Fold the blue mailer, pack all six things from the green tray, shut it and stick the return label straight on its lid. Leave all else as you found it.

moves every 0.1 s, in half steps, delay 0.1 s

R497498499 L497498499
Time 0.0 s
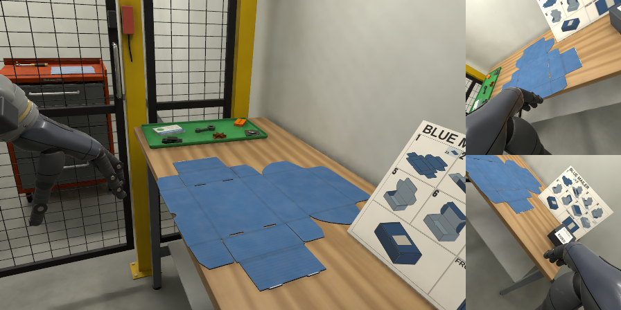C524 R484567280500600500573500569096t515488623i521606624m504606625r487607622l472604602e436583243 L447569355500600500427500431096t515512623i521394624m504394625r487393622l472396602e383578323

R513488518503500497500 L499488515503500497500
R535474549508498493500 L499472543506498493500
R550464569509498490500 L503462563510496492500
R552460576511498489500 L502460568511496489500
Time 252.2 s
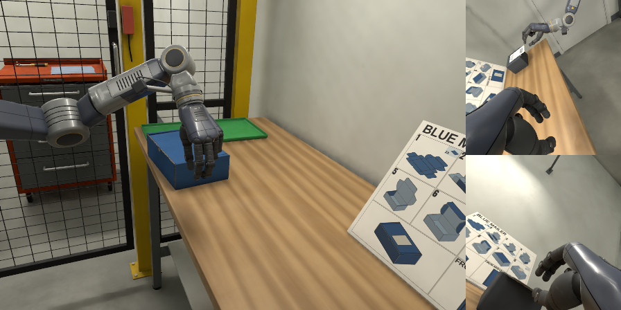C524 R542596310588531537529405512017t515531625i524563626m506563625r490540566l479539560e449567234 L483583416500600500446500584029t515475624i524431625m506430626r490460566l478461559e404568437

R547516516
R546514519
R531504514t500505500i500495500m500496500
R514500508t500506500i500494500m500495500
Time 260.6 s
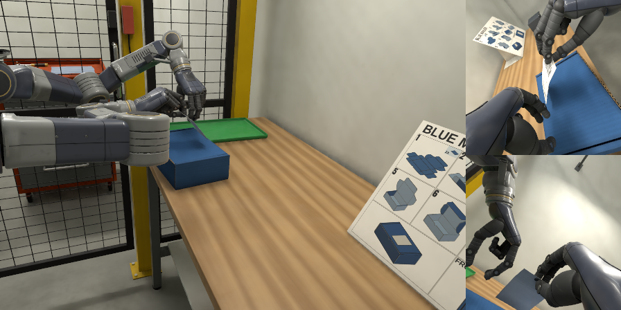C524 R465572482573553542546415526000t515543623i523554624m506554624r490543556l478542551e461557390 L467583512500600500436500577029t515475624i524431625m506430626r490460566l478461559e390568513

hold
hold
L499498496
R500498496
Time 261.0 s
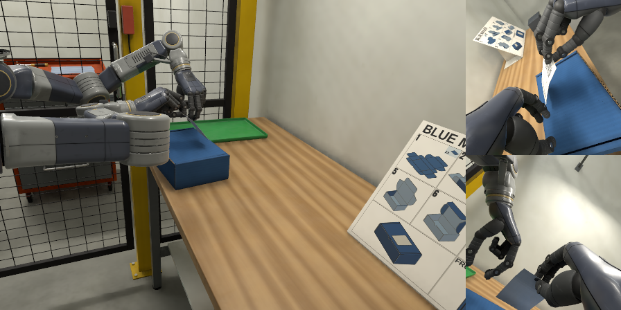C524 R465572482573553542546415526000t515543623i523554624m506554624r490543556l478542551e461557390 L467583512500600500436500577029t515475624i524431625m506430626r490460566l478461559e390568513

hold
hold
hold
R503520497503498501500
R506538498503496501500
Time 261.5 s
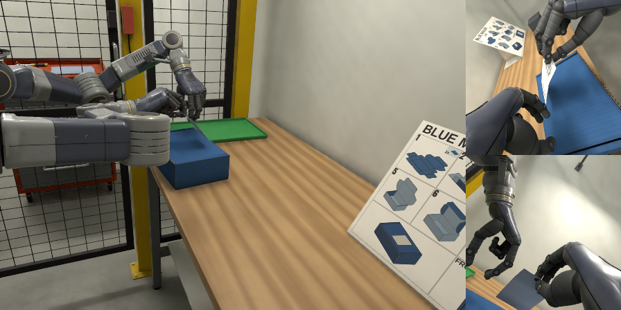C524 R465572482573553542546415526000t515543623i523554624m506554624r490543556l478542551e461557390 L467583512500600500436500577029t515475624i524431625m506430626r490460566l478461559e390568513

R503540497 L499498496
R498534494e497516499 L501498491
R491530493501500502500e496514501 L514504469
R486528492e496514501 L528512444
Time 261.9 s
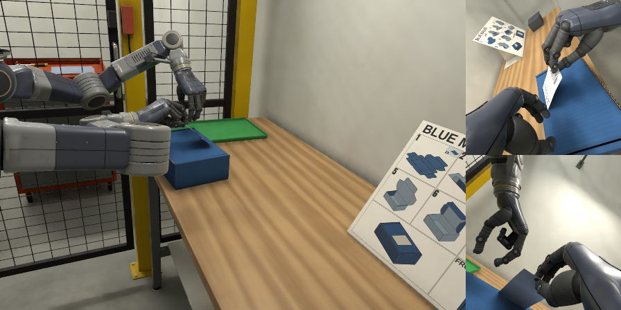C524 R466581481572553544546415526000t515543623i523554624m506554624r490543556l478542551e461561389 L467583511500600500436500577029t515475624i524431625m506430626r490460566l478461559e390568513

R488530490500500504500e496514501 L534516432
R489528489496500506500 L536516431
R488528492496500506500 L537516433
R489526493497500508500 L534516436
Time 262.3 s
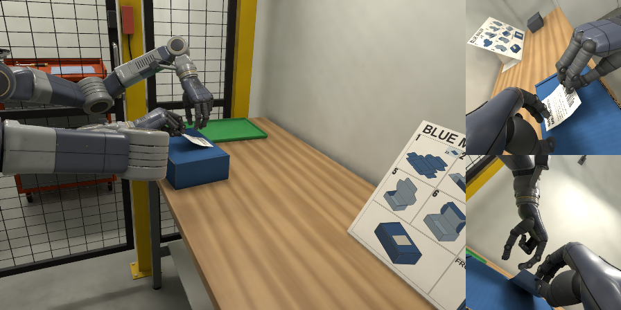C524 R464587480571556544549417527000t515543623i523554624m506554624r490543556l478542551e461564389 L475587498500600500436500577029t515475624i524431625m506430626r490460566l478461559e394571509

R494516496 L519508459
L505502485
hold
hold
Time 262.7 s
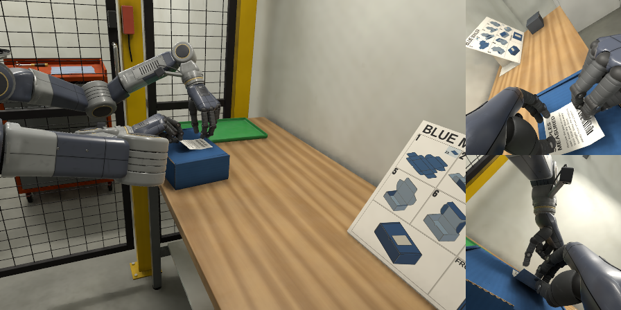C524 R462591479569559543551419529000t515543623i523554624m506554624r490543556l478542551e460566389 L479589490500600500436500577029t515475624i524431625m506430626r490460566l478461559e398573505

R493498494 L499508498
R491498493 L499518496
R493498494 L497524497500498500500
L497522499
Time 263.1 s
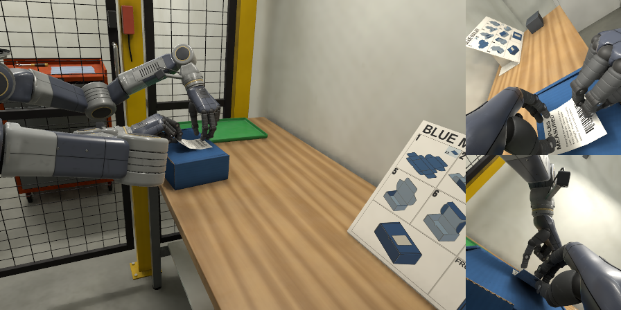C524 R462591479569559543551419529000t515543623i523554624m506554624r490543556l478542551e460567389 L479591490500600500436500577029t515475624i524431625m506430626r490460566l478461559e397574505

L499524498
R497498497 L499522496
L497516497
Rt500511496i499493497m499494497
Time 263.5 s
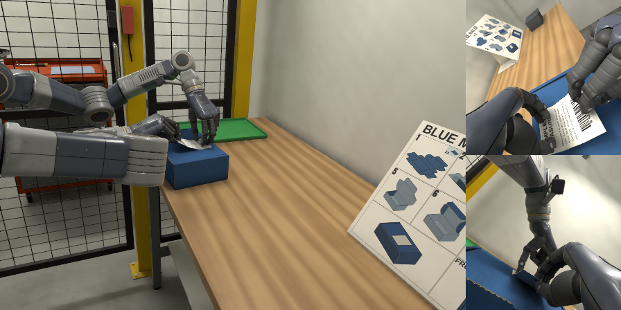C524 R461591479569559543551419529000t515543623i523554624m506554624r490543556l478542551e460567389 L479595490501600500436501576030t515476624i524431625m506431625r490460566l478461559e396577505

Rt500504499i500498499m500498499
Rt500499500i500501500m500501500
Rt500498500i500503500m500502500
Rt500497500i500504500m500503500
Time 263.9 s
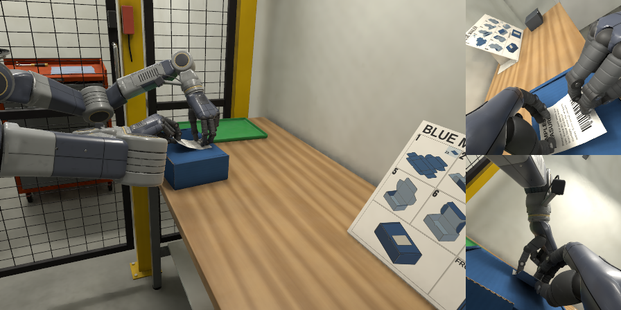C524 R461591479569559543551419529000t515542623i524554624m506554624r490543556l478542551e460567389 L479595490501600500436501576030t515476624i524431625m506431625r490460566l478461559e396577505

Rt500496500i500505500m500504500
Rt500485500i500512501m500513501r500498503l501498502
Rt500481500i500512501m500512501r500499503l500499503 Lm501499501
Rt500481500m500510501r500498506l500499504 Lt501499501
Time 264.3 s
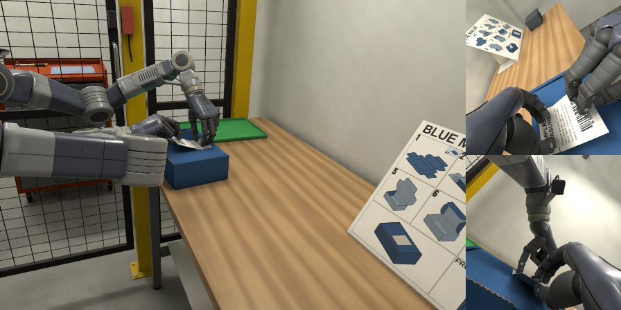C524 R461591479569559543551419529009t515536624i524560625m506560624r490543557l478542551e460567389 L479595490501600500436501576030t515476624i524431625m506431625r490460566l478461559e396577505

Rt499486499l500499503
Rl501498504
Rt499494500r500500502
R494498496r500500502l501500504
